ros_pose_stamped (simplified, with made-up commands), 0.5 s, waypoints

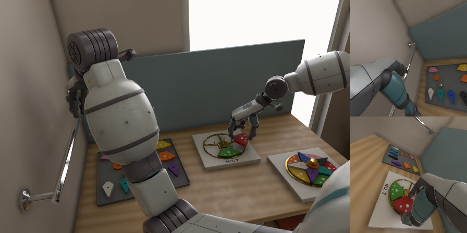R 530 -471 81, 1 1 -100, 83 55 1, 34, tips 21 20 153, 21 93 155, 9 56 80. L 723 71 361, 0 0 -100, -100 0 0, 119, tips 21 14 152, 30 -130 154, 6 -130 154. Base. Camera 104 377 723, 60 -63 -50, -74 -67 -5
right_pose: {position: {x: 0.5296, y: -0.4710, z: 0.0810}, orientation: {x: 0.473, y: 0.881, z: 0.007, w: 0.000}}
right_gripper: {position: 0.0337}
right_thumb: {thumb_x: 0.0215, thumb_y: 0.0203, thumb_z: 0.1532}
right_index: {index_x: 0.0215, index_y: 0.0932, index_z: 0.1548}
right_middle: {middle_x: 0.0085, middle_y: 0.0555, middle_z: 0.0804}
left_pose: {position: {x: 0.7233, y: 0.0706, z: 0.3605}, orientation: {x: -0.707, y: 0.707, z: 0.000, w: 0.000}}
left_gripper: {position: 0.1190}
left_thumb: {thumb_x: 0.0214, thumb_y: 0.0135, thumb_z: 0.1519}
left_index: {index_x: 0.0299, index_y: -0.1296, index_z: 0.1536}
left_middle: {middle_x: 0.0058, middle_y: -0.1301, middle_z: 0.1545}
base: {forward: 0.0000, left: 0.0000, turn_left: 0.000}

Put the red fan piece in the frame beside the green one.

right_pose: {position: {x: 0.5314, y: -0.4754, z: 0.0618}, orientation: {x: 0.473, y: 0.881, z: 0.007, w: 0.000}}
right_gripper: {position: 0.0178}
right_thumb: {thumb_x: 0.0221, thumb_y: 0.0258, thumb_z: 0.1522}
right_index: {index_x: 0.0219, index_y: 0.0882, index_z: 0.1543}
right_middle: {middle_x: 0.0085, middle_y: 0.0551, middle_z: 0.0811}
left_pose: {position: {x: 0.7229, y: 0.0703, z: 0.3598}, orientation: {x: -0.707, y: 0.707, z: 0.000, w: 0.001}}
left_index: {index_x: 0.0300, index_y: -0.1296, index_z: 0.1536}
base: {forward: -0.0007, left: 0.0000, turn_left: 0.000}
